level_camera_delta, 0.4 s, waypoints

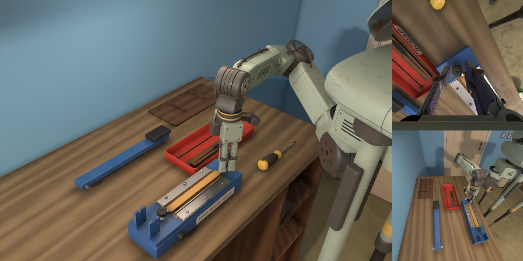R 107 698 856, 0 100 0, 25 0 -97, 32. Base. Camera 793, 2 57 82, 100 -4 0

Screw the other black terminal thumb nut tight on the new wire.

R500500500500388500500 B500500500
